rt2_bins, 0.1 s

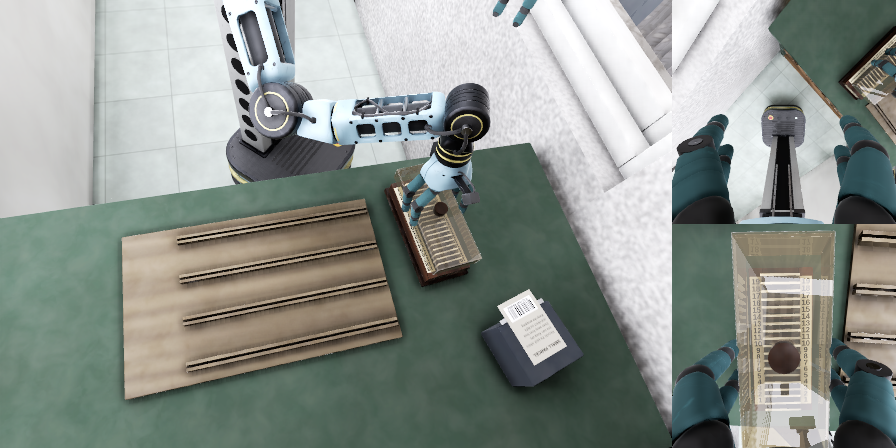R 566 -312 94, 19 -17 -97, -65 -76 0, 85, tips 18 -50 132, 19 51 132, -19 51 132, -19 -51 132. L 494 -4 335, 0 0 -100, 0 -100 0, 112, tips 19 66 131, 19 -66 131, -19 -66 131, -19 66 131. Base. Camera 526 -727 759, -14 38 -92, 84 54 10

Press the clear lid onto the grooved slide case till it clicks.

0 128 128 127 128 129 129 95 128 128 128 128 128 128 128 128 128 128 128 128 128 128 128 128 128 128 0 128 128 128 128 128 128 128 128 128 128 128 128 128 128 128
